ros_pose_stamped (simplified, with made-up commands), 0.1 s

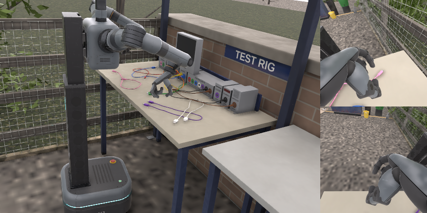R 280 -437 992, 4 -48 -88, -97 19 -15, 19, tips 17 22 108, 26 71 109, 6 44 75, -13 40 66. L 284 438 991, 5 47 -88, 97 18 15, 18, tips 17 -22 108, 26 -71 109, 6 -44 74, -13 -41 66. Base. Camera -241 -1722 1568, 34 85 -41, 94 -34 7
right_pose: {position: {x: 0.2801, y: -0.4375, z: 0.9921}, orientation: {x: 0.603, y: -0.759, z: 0.206, w: 0.135}}
right_gripper: {position: 0.0187}
right_thumb: {thumb_x: 0.0171, thumb_y: 0.0221, thumb_z: 0.1076}
right_index: {index_x: 0.0261, index_y: 0.0706, index_z: 0.1088}
right_middle: {middle_x: 0.0056, middle_y: 0.0440, middle_z: 0.0748}
right_ring: {ring_x: -0.0131, ring_y: 0.0402, ring_z: 0.0662}
left_pose: {position: {x: 0.2838, y: 0.4376, z: 0.9911}, orientation: {x: -0.606, y: -0.757, z: -0.206, w: 0.131}}
left_gripper: {position: 0.0183}
left_thumb: {thumb_x: 0.0172, thumb_y: -0.0224, thumb_z: 0.1076}
left_index: {index_x: 0.0261, index_y: -0.0707, index_z: 0.1090}
left_middle: {middle_x: 0.0056, middle_y: -0.0436, middle_z: 0.0745}
left_ring: {ring_x: -0.0131, ring_y: -0.0406, ring_z: 0.0665}
base: {forward: 0.0000, left: 0.0000, turn_left: 0.000}

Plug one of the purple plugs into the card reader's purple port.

right_pose: {position: {x: 0.2798, y: -0.4375, z: 0.9922}, orientation: {x: 0.603, y: -0.759, z: 0.207, w: 0.134}}
right_gripper: {position: 0.0190}
right_thumb: {thumb_x: 0.0172, thumb_y: 0.0219, thumb_z: 0.1076}
right_index: {index_x: 0.0264, index_y: 0.0706, index_z: 0.1088}
right_middle: {middle_x: 0.0056, middle_y: 0.0440, middle_z: 0.0749}
right_ring: {ring_x: -0.0133, ring_y: 0.0401, ring_z: 0.0662}
left_pose: {position: {x: 0.2834, y: 0.4374, z: 0.9913}, orientation: {x: -0.606, y: -0.757, z: -0.206, w: 0.131}}
left_gripper: {position: 0.0184}
left_thumb: {thumb_x: 0.0173, thumb_y: -0.0223, thumb_z: 0.1077}
left_index: {index_x: 0.0264, index_y: -0.0707, index_z: 0.1089}
left_middle: {middle_x: 0.0056, middle_y: -0.0440, middle_z: 0.0742}
left_ring: {ring_x: -0.0134, ring_y: -0.0407, ring_z: 0.0659}
base: {forward: 0.0000, left: 0.0000, turn_left: -0.129}
